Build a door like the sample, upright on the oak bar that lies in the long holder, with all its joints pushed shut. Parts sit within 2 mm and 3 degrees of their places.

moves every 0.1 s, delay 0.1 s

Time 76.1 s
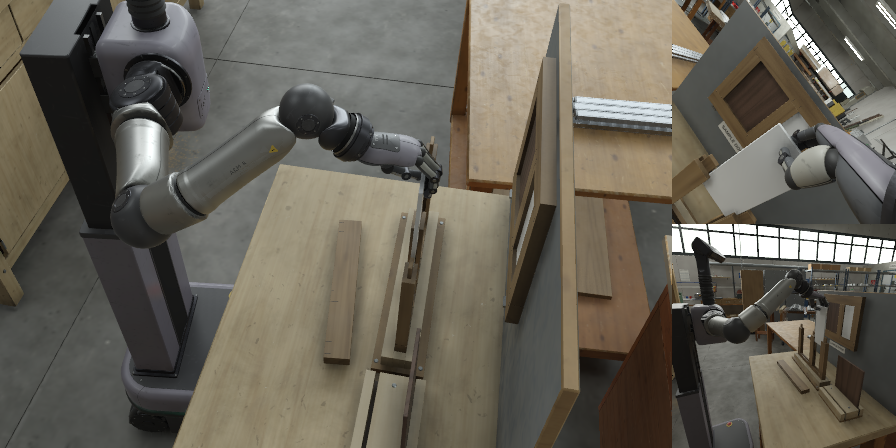C547 R526676426528596501596472499000t518552590i517564605m503562605r490562602e431682417

R500546501500501500500
R499551501
R499553501
R499551501
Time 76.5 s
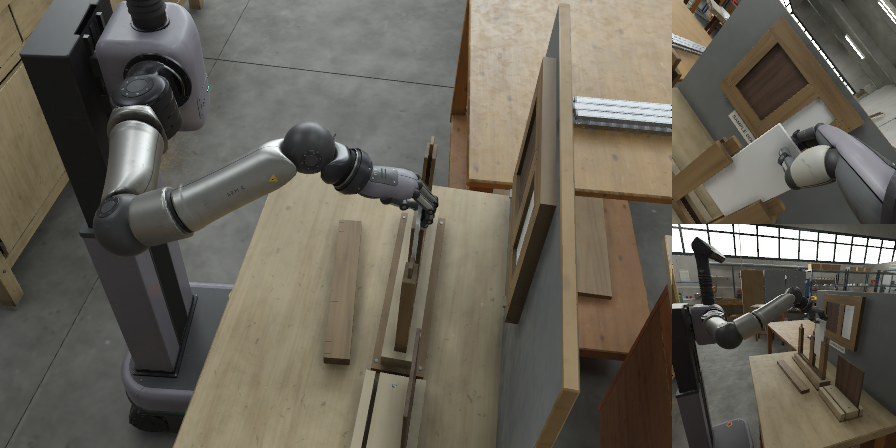C547 R526692426528596500596472498000t518552590i517564605m503562605r490562602e424685416

R499545501
R500537501
R500527501
R500519501
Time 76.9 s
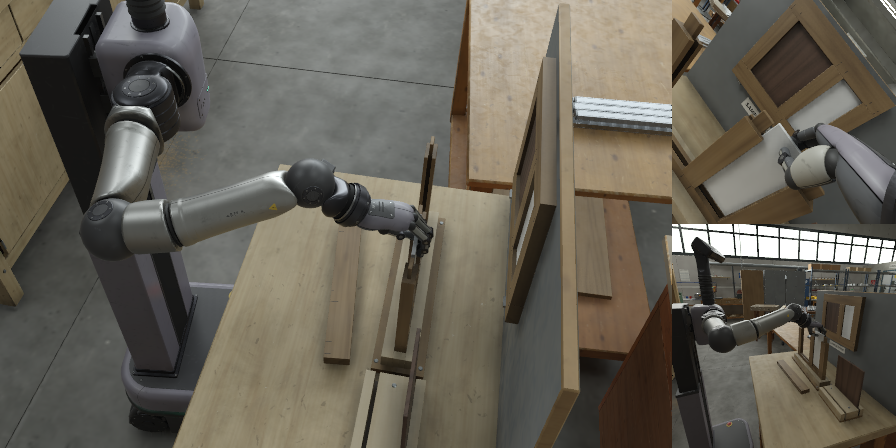C547 R526708426528596501596472498000t518552590i517564605m503562605r490562602e419687416

R499512501
R499508502
hold
hold
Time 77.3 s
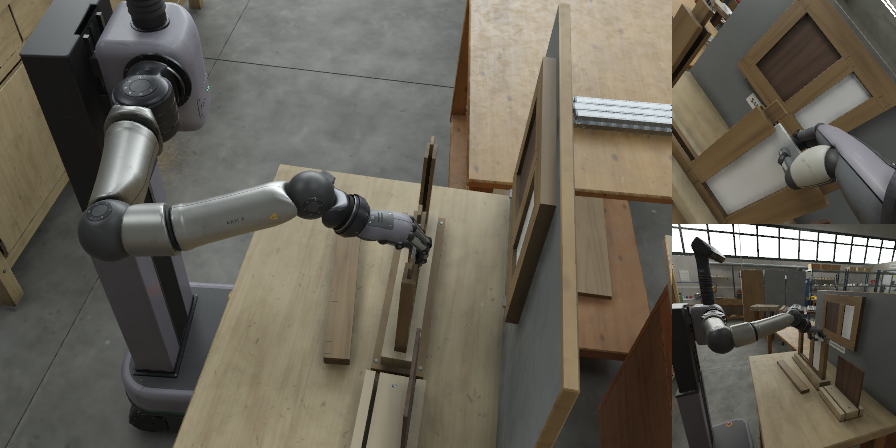C547 R526712426528596501596472498000t518553590i517564605m503562605r490562602e418687416

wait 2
R501500501t500503498i500497500m500499500
R501499501t500500501i500499500m500499500
R501497501t500498500i500501500m500501500r500502500
R500493501t500497501i500503500m500503500r500503500
R500487501t500496501i500504500m500504500r500505500
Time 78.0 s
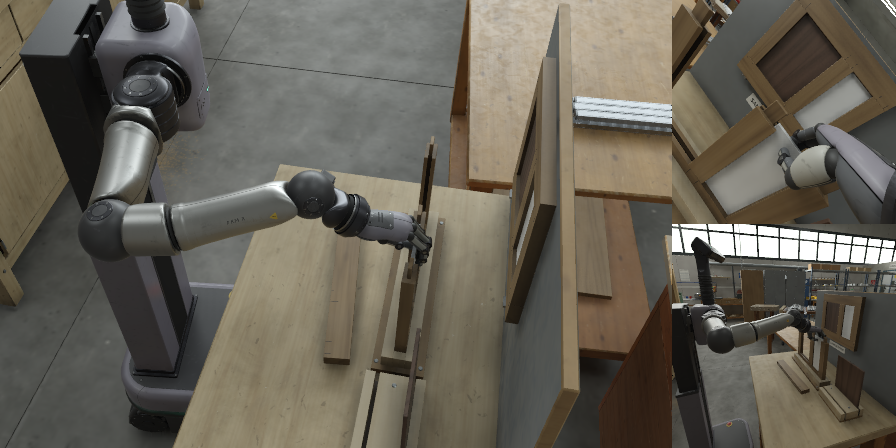C547 R526712426528596501596472498000t518551590i517565605m503563605r490563602e418687416

R500481501t498483508i500508500m500508500r500508500
R500474498499500500500t497474511m500507500
R500469494t496472511i500502500m500503500r500502500
R500465484497500500500t497477507i500497500m500499500
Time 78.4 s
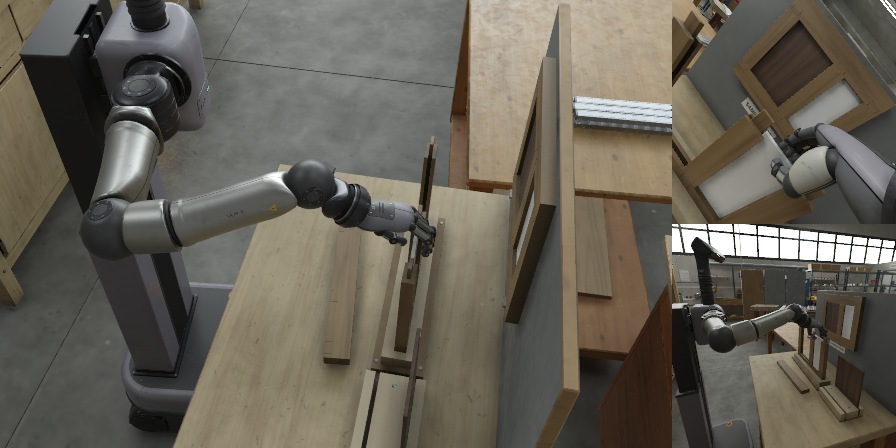C547 R526704425528596500596472498031t515528601i518573606m503571605r490570602e419687416

R499466474496500500500t497484503
R499472461496499501500t498490501
R500482451497497502500t499494501
R500498443499496503500e514500500
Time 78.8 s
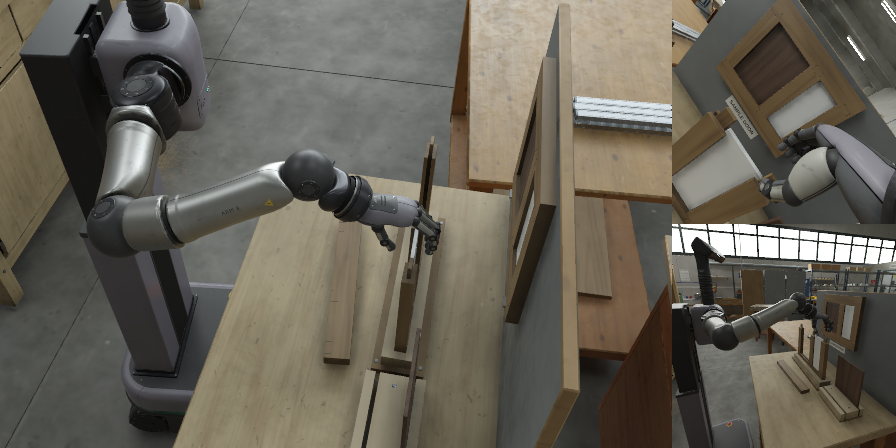C547 R526695415527596497596473500044t513513604i517569606m503569605r490569602e421686416

R499511439501496503500t500498500e515502500
R497522437502497502500e514503502
R494527438502499501500e514503501
R493525444501502499500e512504501
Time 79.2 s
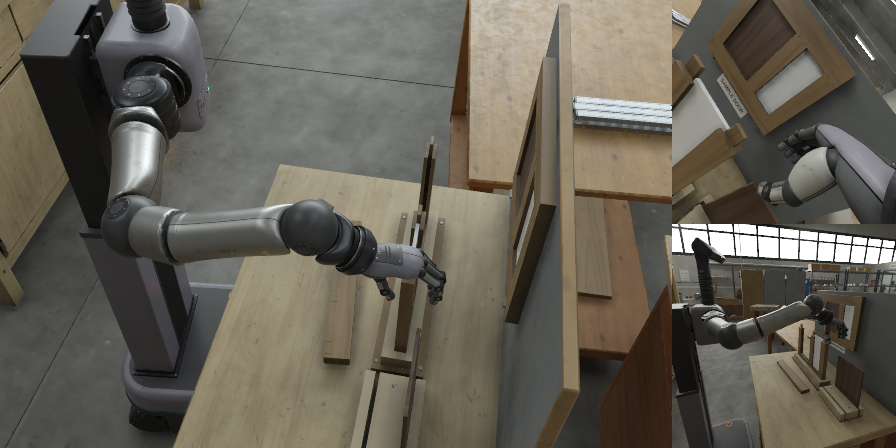C547 R525700391524597500597476504046t513510604i517569606m503569605r490569602e428686417

R492522452501504498500
R493515466500504497500
R495510477
R497505489499502499500
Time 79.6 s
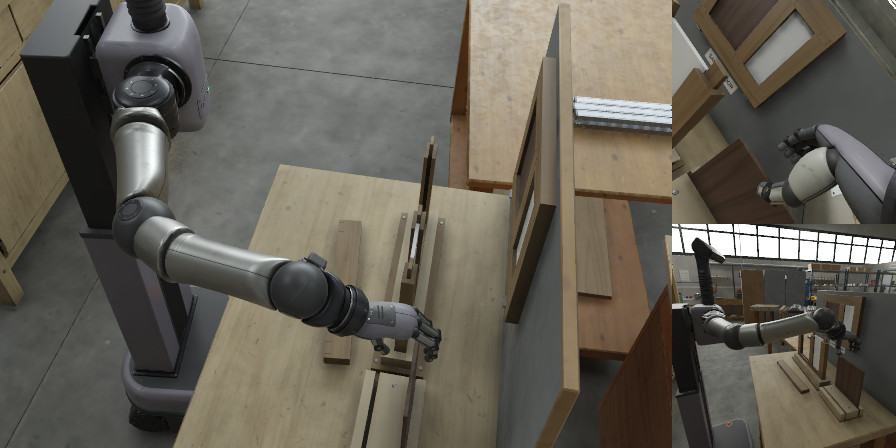C547 R523706377527596500596473500046t513510604i517569606m503569605r490569602e430687417

hold
hold
hold
R499502501t500501500r500499500
R499507501500501500500t500506500i500497500m500499500
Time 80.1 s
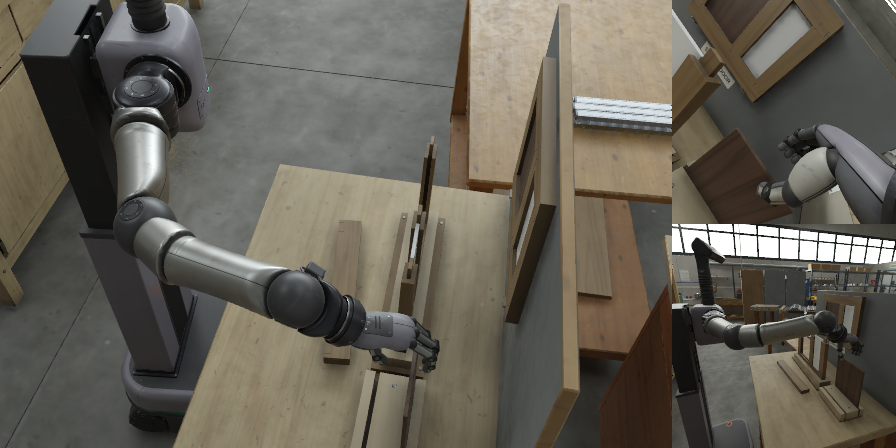C547 R523707376527596499596473499046t513510604i517569606m503569605r490569602e430687417

R499516502t500501500i500498500
R500523502501501499500i500499500
R499528502
R500529501
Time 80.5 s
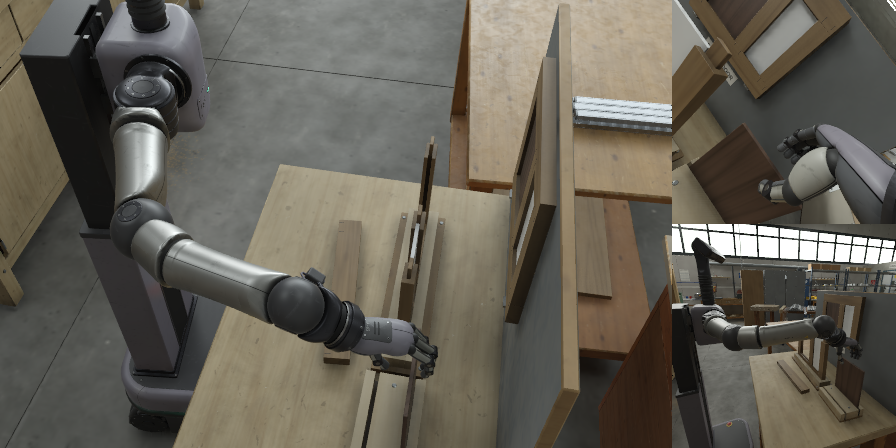C547 R523713376527596499596473498043t513512604i517567606m503568605r490568603e428689417

R500524501
R500517502
R499509502
hold
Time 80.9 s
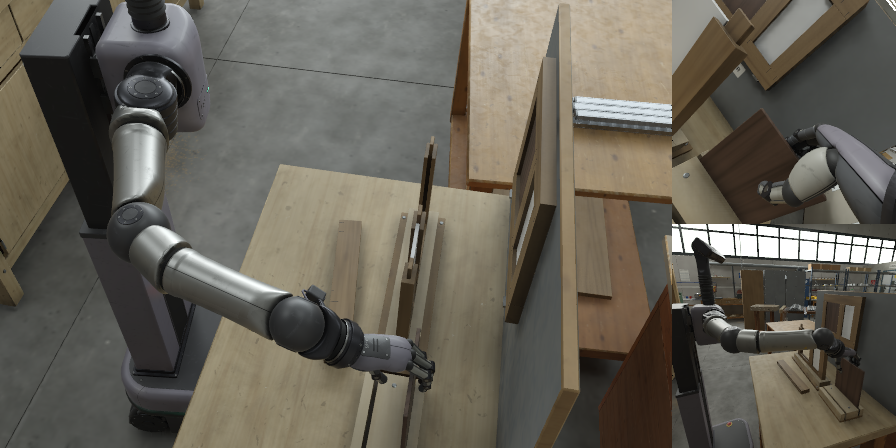C547 R523721376528596500596472498043t513512604i517567606m503568605r490568603e427690416

hold
R500499501
hold
hold
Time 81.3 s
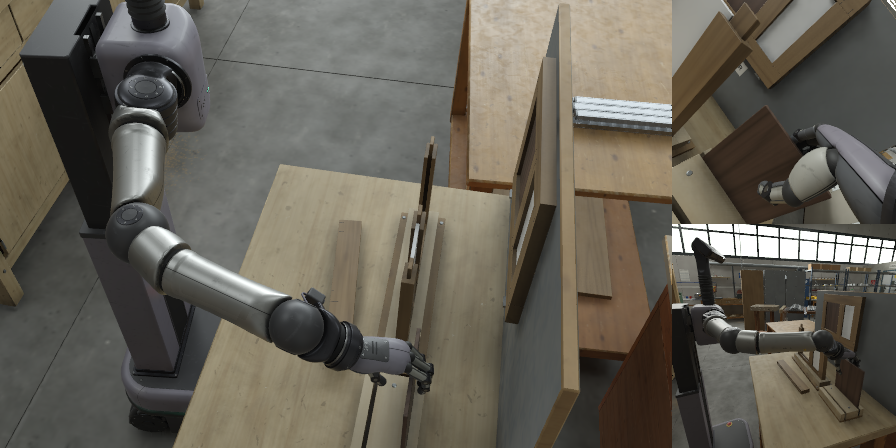C547 R523722376528596500596472498044t513512604i517567606m503568605r490568603e427690416

Rt501509501i500495500m500496501r500494500
hold
Rt501514498i500495500m500496500
Rt502515497i500497500m500496500r500497500
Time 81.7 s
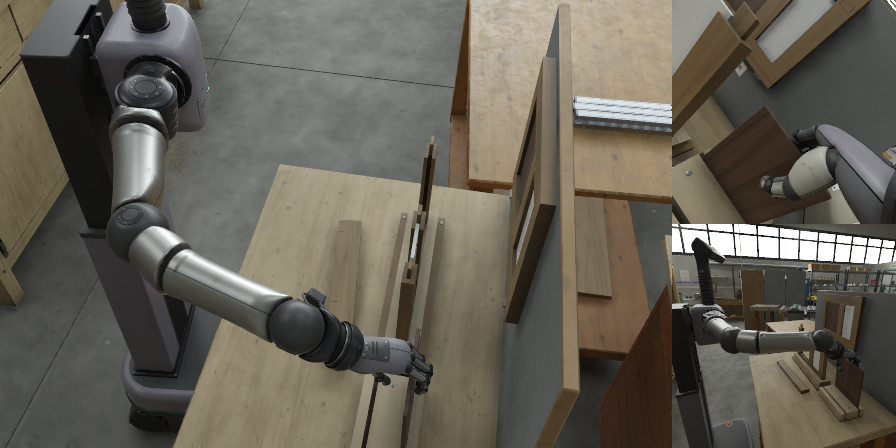C547 R523722376528596500596472498033t513519605i517563606m503565606r490563603e427690416

Rt502515496m500497499
Rt502514495
Rt502514494
Rt502513493
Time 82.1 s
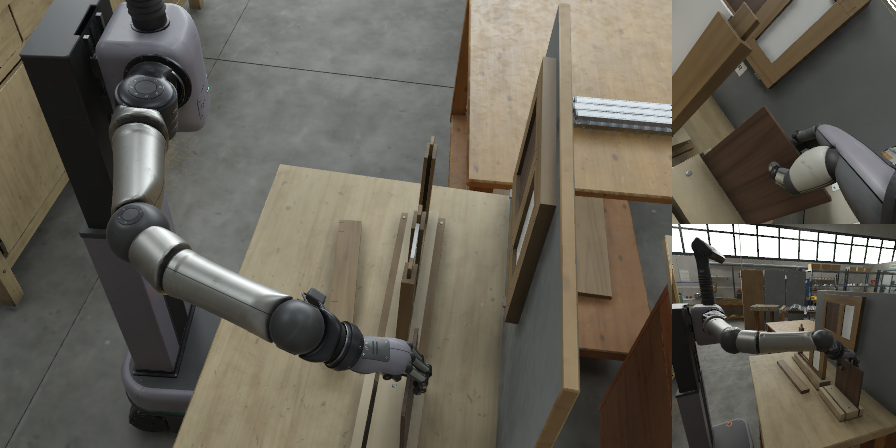C547 R523722376528596500596472498013t516536600i517561606m503561605r490561603e427690416

Rt502513492
Rt503512492
Rt502511491
Rt502511490
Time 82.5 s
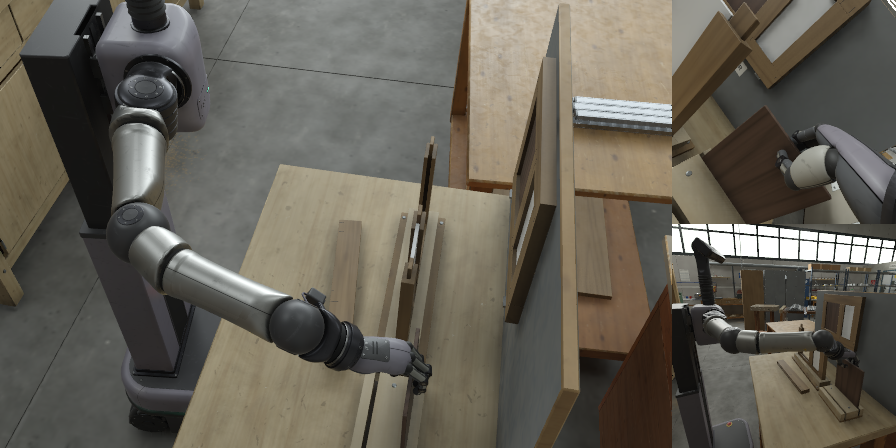C547 R523722376528596500596472498000t518550592i517563606m503561605r490561603e427690416

Rt501510490i501497499
Rt500509492i501495499m500498500
R500496502i501493499m500496500
R500493502t500507495i500494500r499500499
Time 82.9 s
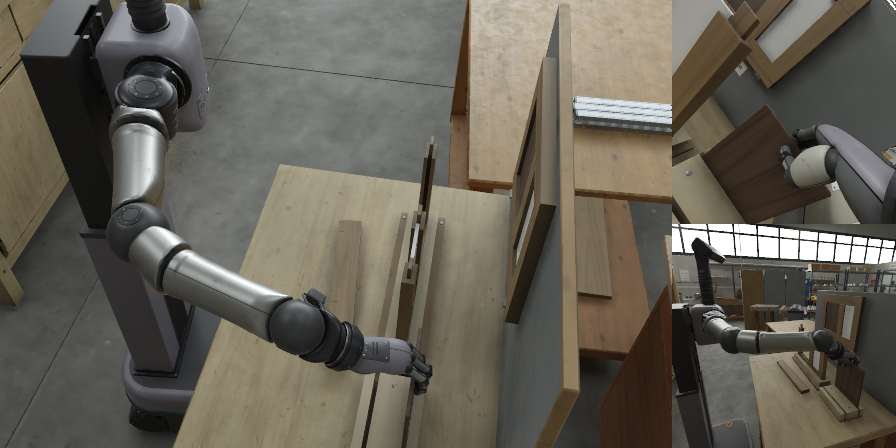C547 R523722376528596500596472498000t519554589i518565606m503563606r490562603e427690416

R500486502t500507494r499501499
R499478501
R500469503499500499500m500498499r500499500
R501460508498500499500m500497499
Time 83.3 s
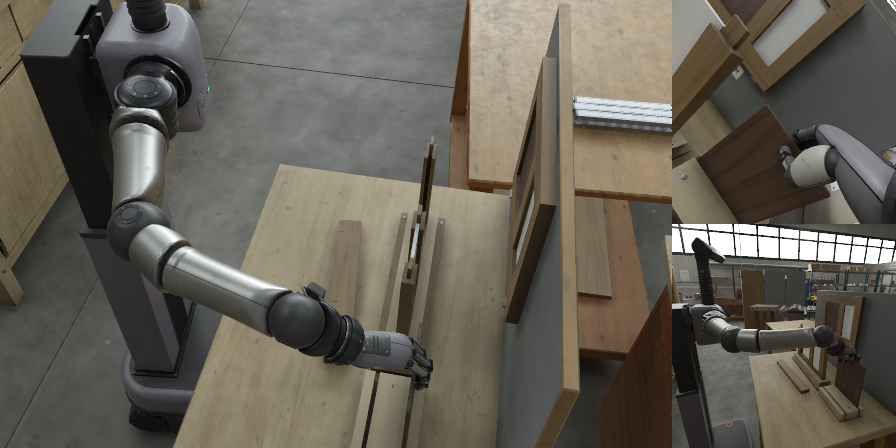C547 R523717376528596500596472498000t519554589i518565606m503563606r489563602e428689416

R504453516496501497500i500495500
R506449524494501496500m501495499r501499500
R508448534492502494500m501494499
R511449543491502492500m501494498r502498500
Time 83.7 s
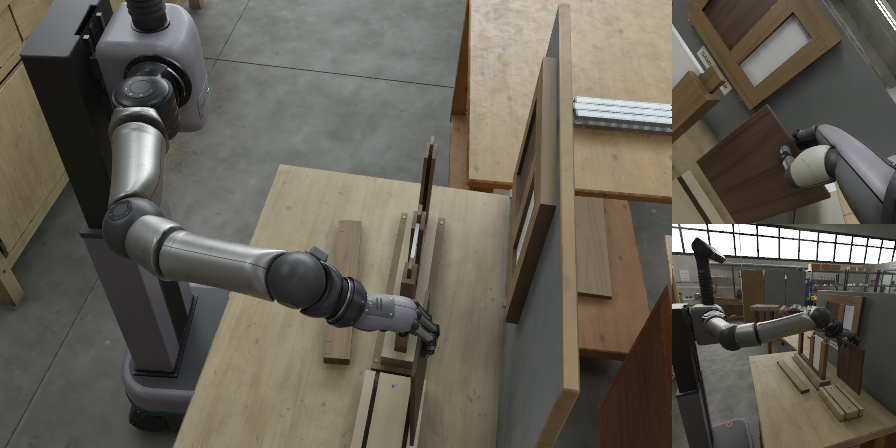C547 R525699383532595493595468499000t519554589i518566606m504562606r490562602e426686416

R513449550490501491500
R513450555489501491500
R512452558490501493500
R511454560492500495500
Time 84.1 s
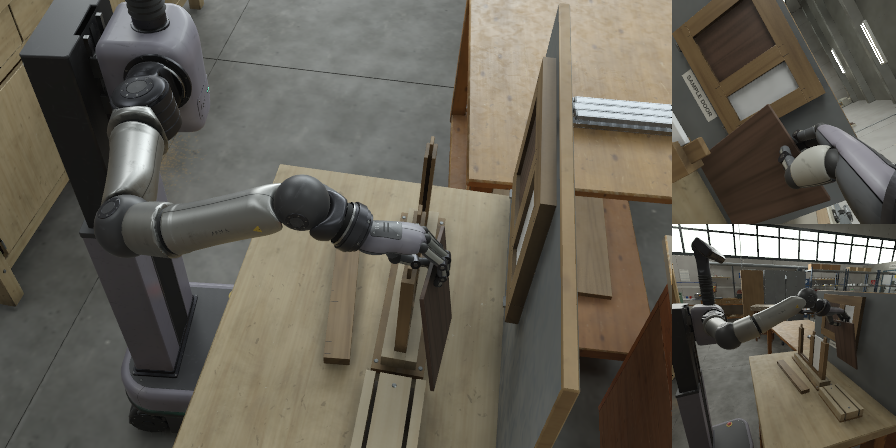C547 R529684398540590483592460501000t519554589i518566606m504562605r491561602e424685416

R510456561494499498500e524495503
R509458563495498501500e530492506
R508461564498498503500
R506463565500498504500
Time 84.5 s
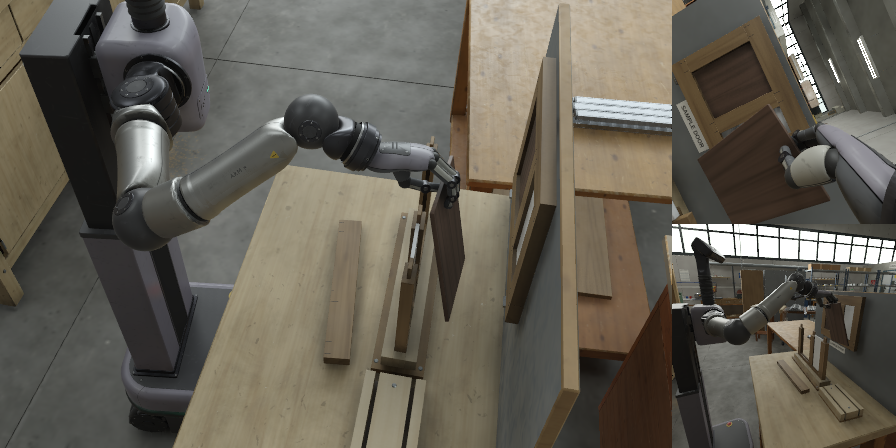C547 R532670418541588477591459505000t519554589i518566606m504562605r491561602e431683417

R504467567503498505500
R501473568507499507500
R499481566511500508500
R498489561514500508500e528486517
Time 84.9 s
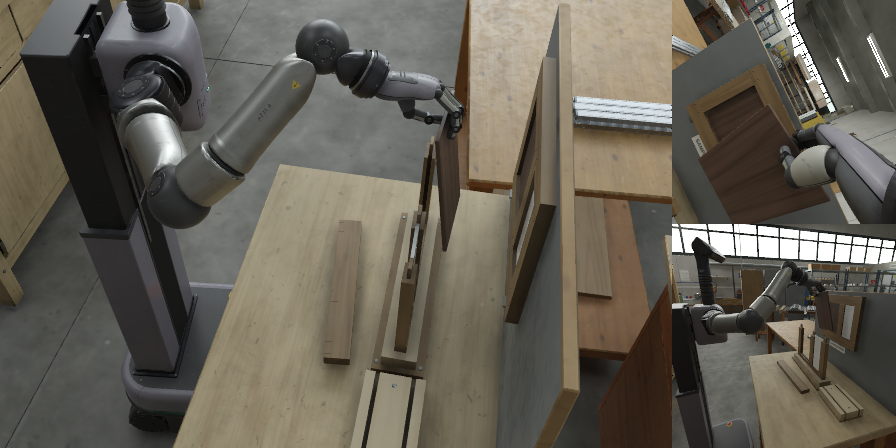C547 R533658444535592483594466504000t519554589i518566606m504562605r491561602e446675424

R497496551514500507500e523493514
R497500539512500506500e516496510
R497503527509500505500
R498503516
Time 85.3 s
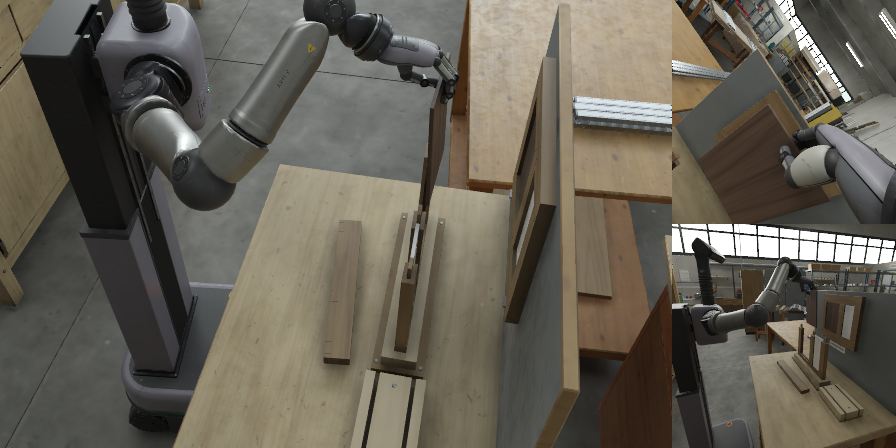C547 R532658459527596497596473499000t519554589i518566606m504562605r491561602e453672428

R498502508
R499500503501500500500
hold
R499499501
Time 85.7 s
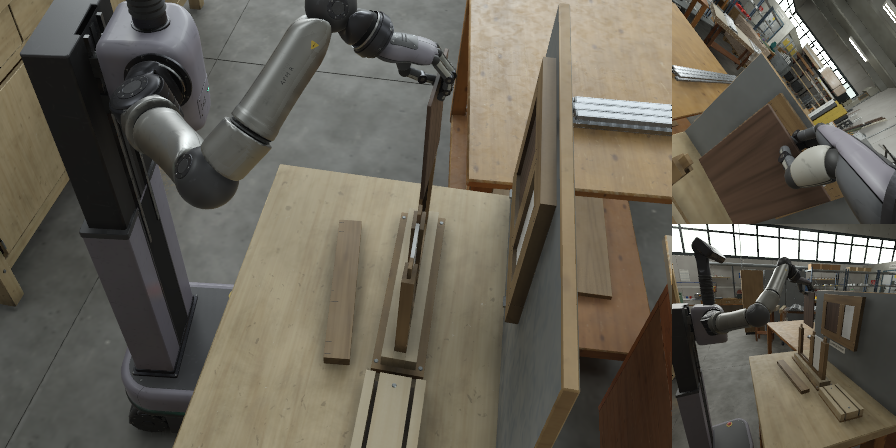C547 R532659461526597499597474499000t519554589i518566606m504562605r491561602e453672428

hold
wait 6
R499500501500499501500
R498500501500498501500
R498502501499496502500
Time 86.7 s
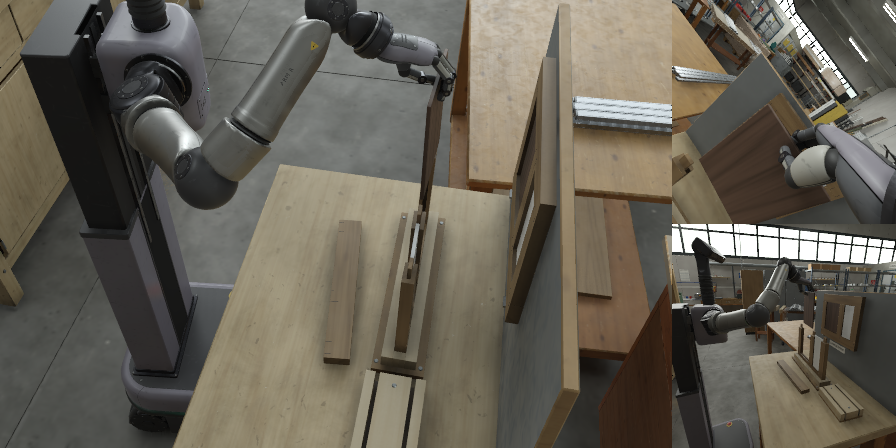C547 R532659461525597500597475500000t519554589i518566606m504562605r491561602e453672428

R498503500499495502500
R499508501
R499511501500497501500
R499514501
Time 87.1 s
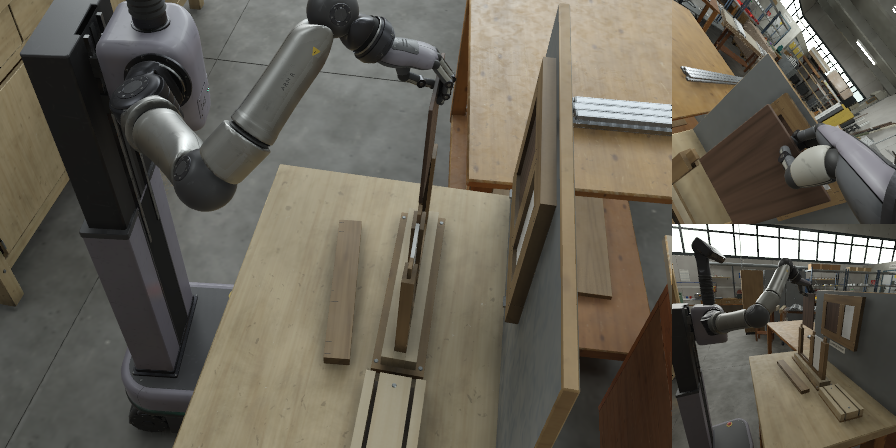C547 R532661461523597500597477504000t519554589i518566606m504562605r491561602e452673427

R499515501
R499514502
R499512501
R499509502
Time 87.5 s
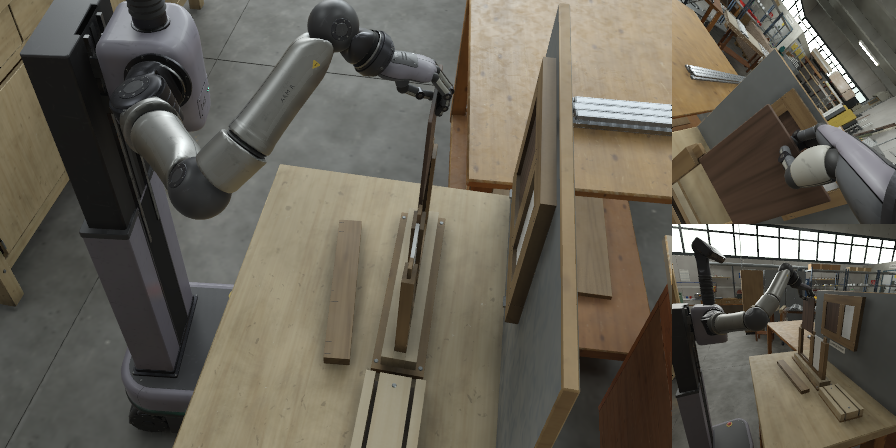C547 R532667461523597501597477505000t519554589i518566606m504562605r491561602e450676425

R499506501
R499503501
hold
hold
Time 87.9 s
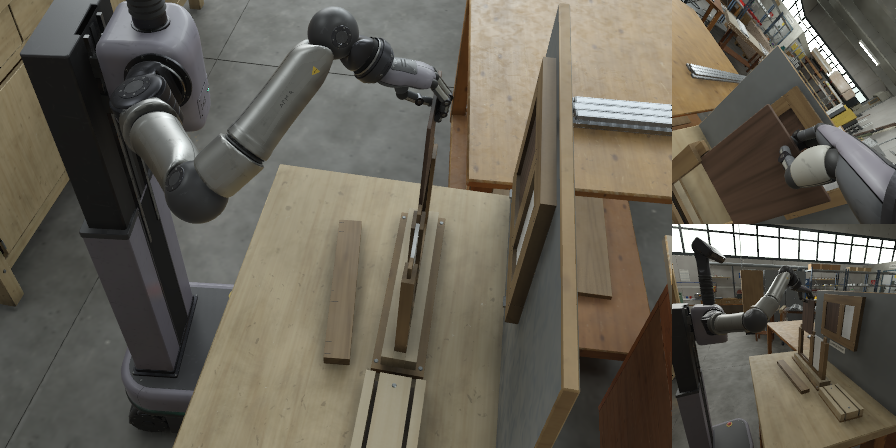C547 R532669461523597501597477505000t519554589i518566606m504562605r491561602e449676425

hold
R499503502
R499508502
R500517502
R500525501e492513494
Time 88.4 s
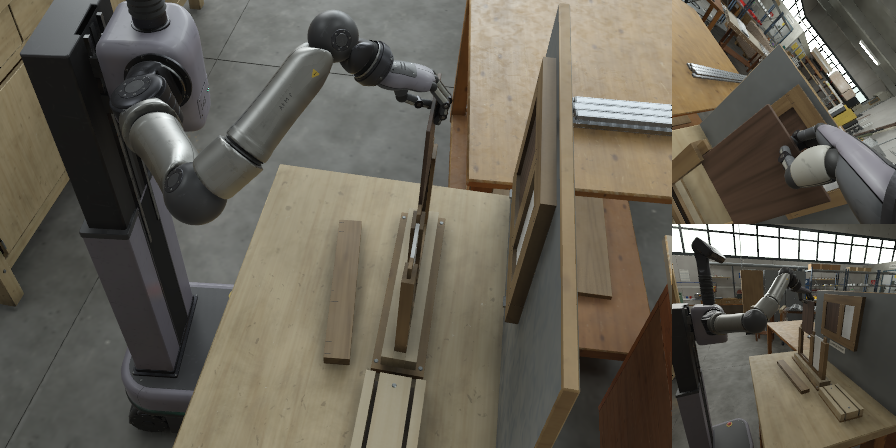C547 R531671461523597501597477505000t519554589i518566606m504562605r491561602e449677424

R500534501e490516493
R500541501500499500500
R499547501
R499551501
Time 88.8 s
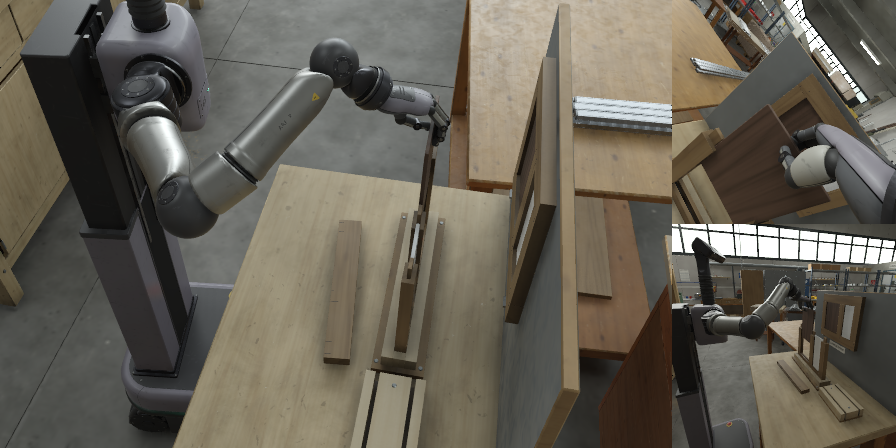C547 R532685461523597501597477506000t519554589i518566606m504562605r491561602e444683421

R499552502
R499550502
R499544502
R499536501
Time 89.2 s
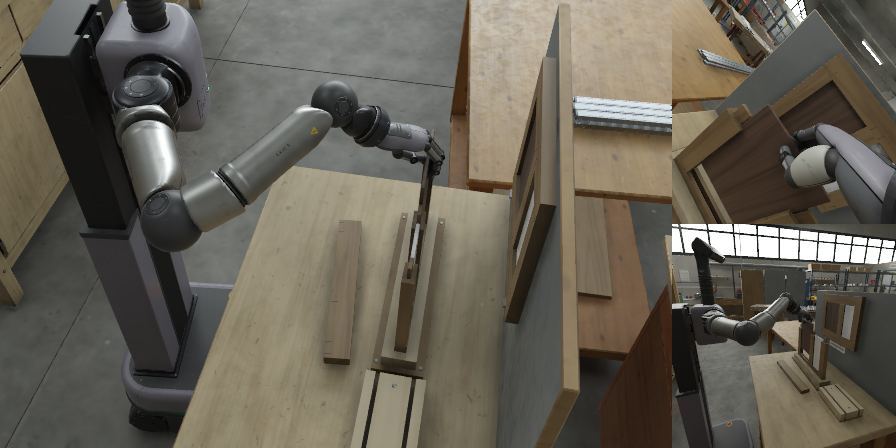C547 R532701461523597501597477506000t519554589i518566606m504562605r491560602e440686420

R499527501
R500519501
R500512501
R500507501
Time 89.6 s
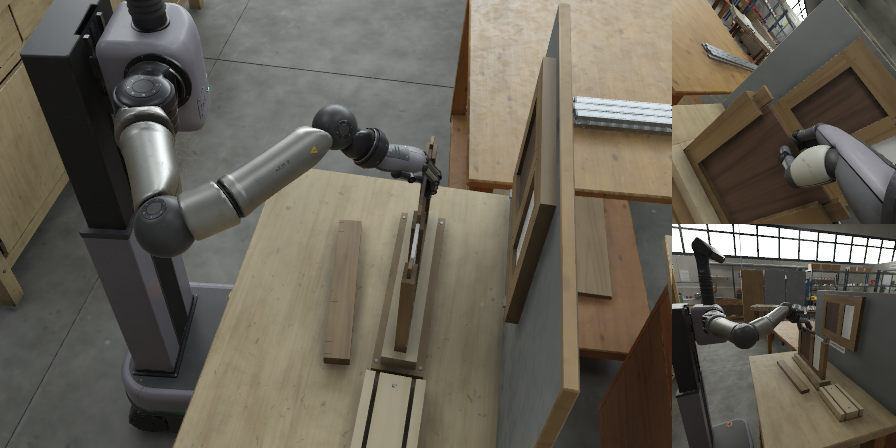C547 R532711461523597501597477506000t519554589i518566606m504562605r491560602e437689419

R499504501
hold
hold
R500500501
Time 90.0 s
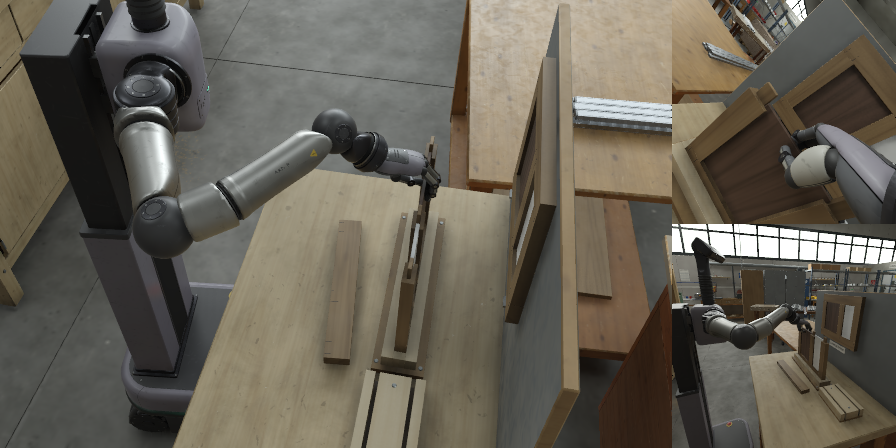C547 R532712461523597501597477506000t519554589i518566606m504562605r491560602e437689418

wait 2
Rt500504497i500497500m500499500r499501500
R500499501t500501500i500499500m500499500r500499500
R500497502t500499500i500501500m500501500r500501500
R500494502t500497501i500503500m500503500r501503500
R500488502t500496501i500504500m500504500r500505500
R499483501t498482508i500507499m500508499r500508500e503499500
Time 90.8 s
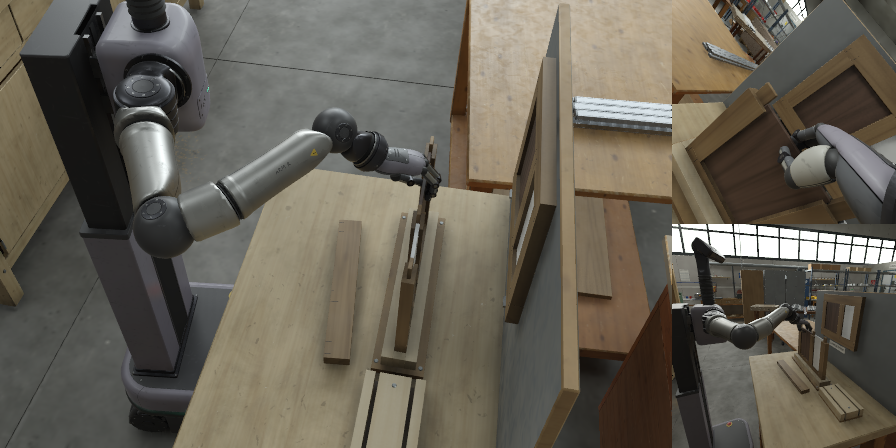C547 R532712461523597501597477506001t519552590i518568606m504564606r491562602e437689419

R497478501500501500500t496465514i500513499m500515500r499514500e501499500
R493476500501501500500t495455514i500516499m500520500r499519501e500498500
R485478499502503501500i500511500m500515500r499516500
R476484497503504503500t497476502m500506500r499508499
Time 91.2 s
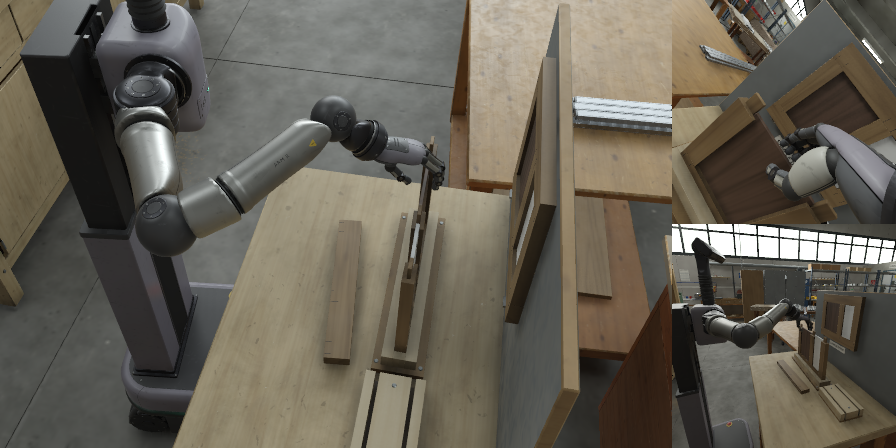C547 R531705461523597501597477505045t516522603i518581606m504579606r490576603e438688419

R467497495504504505500t498486499i500498500m500499499
R462511493504504506500
R462529491503504508500
R465543489502503510500t500498500
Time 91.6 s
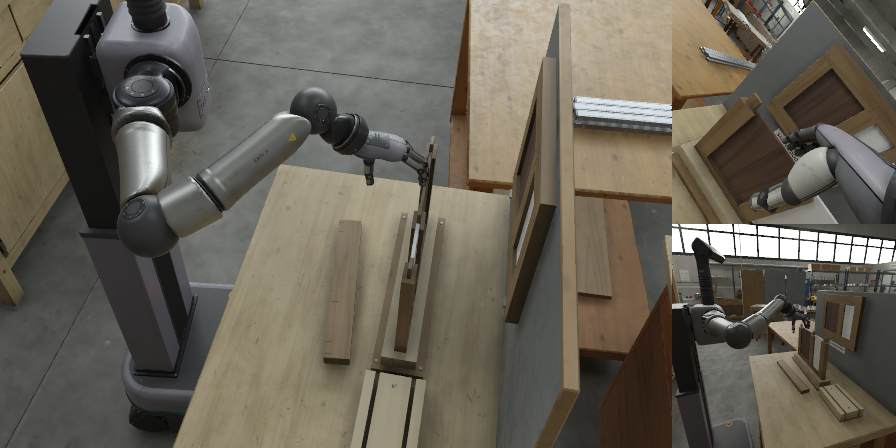C547 R521703459519598504598481500073t513497605i518584606m504584605r490584602e430687417

R471554487500502512500
R475561485499502513500t500499500
R479563484498502512500
R482562484497503511500
